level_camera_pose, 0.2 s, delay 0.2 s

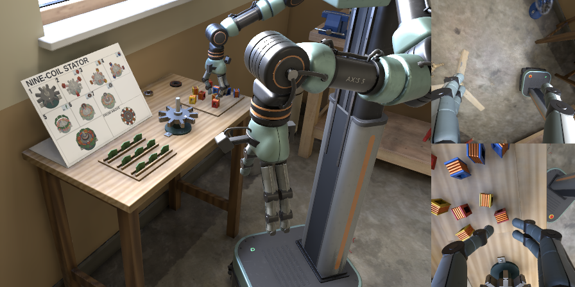R 24 759 1535, 1 100 0, 77 -1 -64, 31, tips 0 -25 145, 12 23 147, -12 23 147. L 91 459 556, 0 100 0, -29 0 96, 126, tips 0 75 145, 12 -74 147, -12 -74 147. Base. Camera 835, 2 54 84, 100 -4 0
R506690634501600500577499436031t500500500i500500500m500500500 L523615389500600500471500596126t500500500i500500500m500500500 B500500500

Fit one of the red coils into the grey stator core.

R506691635500600500577500436032t500499500i500501500m500501500
